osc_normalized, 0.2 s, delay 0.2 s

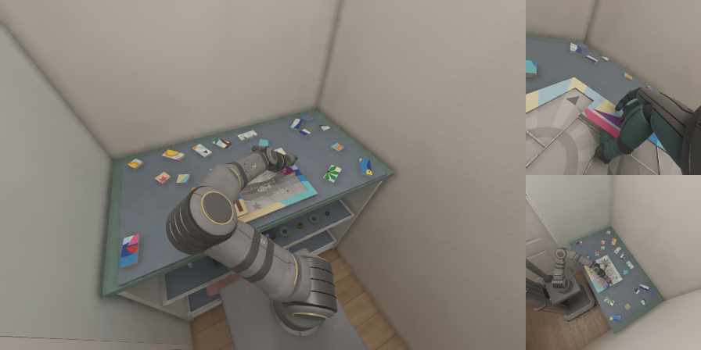R 471 -179 27, 32 -12 -94, 4 -99 14, 30, tips 13 10 91, 13 68 92, 5 37 59. Base. Camera 11 126 583, 61 -28 -74, -41 -91 0

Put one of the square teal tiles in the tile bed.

[0.028, -0.026, 0.100, 0.011, -0.006, 0.014, 0.24, 0.000, 0.000, 0.000, 0.000, 0.000, 0.000, 0.000, 0.000, 0.000, 0.000, 0.000, 0.000]
